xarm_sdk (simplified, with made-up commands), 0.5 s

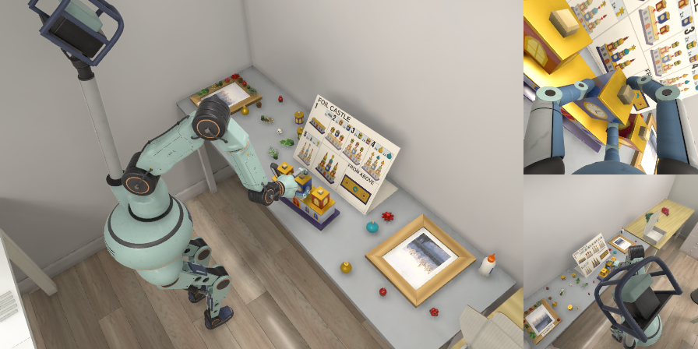R 486 -233 139, 83 18 -53, 41 -83 37, 54, tips 0 -35 146, 32 15 147, -27 21 145. Base. Camera -157 -1135 1474, 30 58 -75, 82 -56 -10
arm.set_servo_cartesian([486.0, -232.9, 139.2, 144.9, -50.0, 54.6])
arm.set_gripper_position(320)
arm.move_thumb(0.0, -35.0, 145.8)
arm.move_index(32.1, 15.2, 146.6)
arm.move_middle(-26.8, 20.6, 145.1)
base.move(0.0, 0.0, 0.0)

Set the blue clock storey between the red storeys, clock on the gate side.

arm.set_servo_cartesian([485.8, -232.2, 141.2, 144.9, -49.7, 54.5])
arm.set_gripper_position(381)
arm.move_thumb(0.0, -41.0, 145.9)
arm.move_index(37.6, 17.7, 146.7)
arm.move_middle(-31.4, 23.5, 145.6)
